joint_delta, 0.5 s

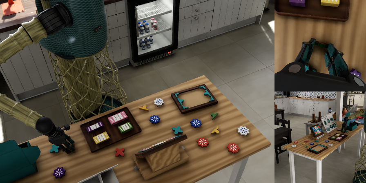R joints 127 107 26 115 -98 -54 -43, 463 -552 808, 20 28 -94, 81 -58 0, 42. Torso joints 764. Base. Camera 1426 -950 2134, -50 51 -70, 75 66 -6

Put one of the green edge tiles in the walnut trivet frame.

R499500497496501504495470
